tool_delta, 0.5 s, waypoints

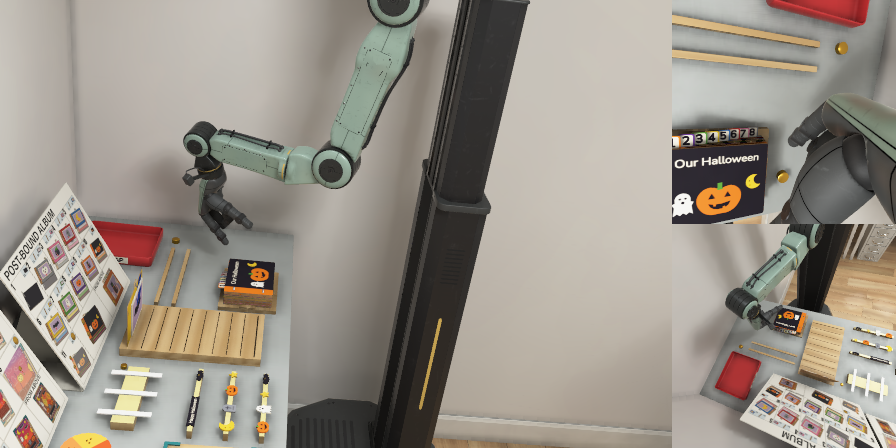R -147 938 1717, 72 66 -24, -47 70 53, 81, tips 19 -13 147, 19 122 149, 8 53 89, -13 48 79. Base. Camera 1071, 6 46 89, 99 -12 0

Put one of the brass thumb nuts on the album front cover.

R490512521479495486474t500521501i500486501m500500499r500501500 B500500500
